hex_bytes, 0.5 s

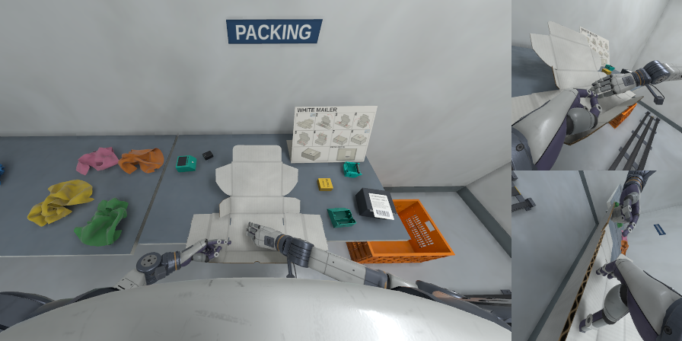R 31 741 226, -3 80 59, -100 -6 3, 96, tips 14 -10 122, 21 100 126, 4 107 125, -12 106 122, -28 104 102. L -131 696 119, 82 51 -26, -38 14 -91, 0, tips 33 -78 94, 29 -110 122, 5 -40 64, -10 -38 59, -22 -37 54. Base. Head 0 53. Camera 1556, 0 80 60, 100 0 0

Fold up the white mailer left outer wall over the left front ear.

8008008008008008002217ED80A80C8078237F680080080080080080080080080061AAC969CA3FB4C685FFF800800800800800800800800800800800800800800800800800800800800
